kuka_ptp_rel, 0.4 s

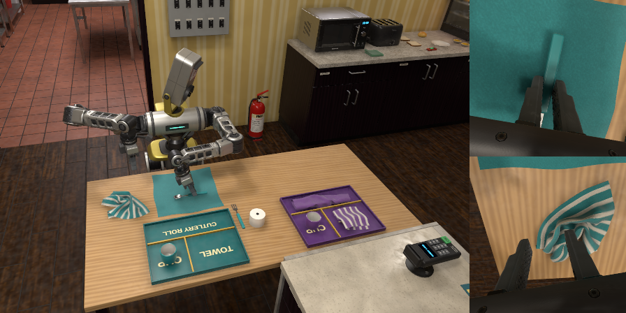R joints 147 55 -120 115 -55 96 -46, 345 -240 182, 0 -1 -100, 99 16 0, 40. L joints 94 5 -92 89 85 -108 -8, 420 16 26, 11 34 -93, 99 -4 11, 13. Torso joints 289. Base. Camera 1707 -229 1178, -77 26 -58, 29 95 4

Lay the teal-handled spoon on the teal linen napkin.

R: PTP_REL {A1 0.04, A2 -0.03, A3 0.03, A4 -0.10, A5 0.06, A6 0.08, A7 -0.04}
L: PTP_REL {A1 1.66, A2 0.05, A3 -3.02, A4 0.52, A5 1.82, A6 2.83, A7 0.57}
L: GRIP(8.6)
